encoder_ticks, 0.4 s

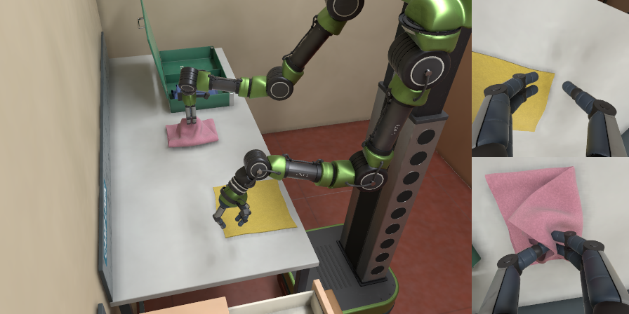R joints 17 24 73 -34 -87 -106, 587 -430 887, 1 8 -100, 5 100 8, 0, tips 0 -5 141, 12 9 144, -12 9 144. L joints -10 2 101 -15 -63 -158, 552 163 888, 5 1 -100, 98 17 5, 37, tips 0 28 146, 12 -27 147, -12 -27 147. Torso joints 698. Base. Camera 769 1068 1953, -19 -74 -65, -97 24 1
2242,2317,2884,1657,1055,847,0,0,-5,141,12,9,144,-12,9,144,1931,2074,3196,1876,1334,250,37,0,28,146,12,-27,147,-12,-27,147,698,0,0,2048

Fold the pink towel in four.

2176,2300,2951,1594,986,866,0,0,15,128,12,-10,134,-12,-10,135,1931,2074,3197,1877,1334,250,37,0,28,146,12,-27,147,-12,-26,147,698,0,0,2048
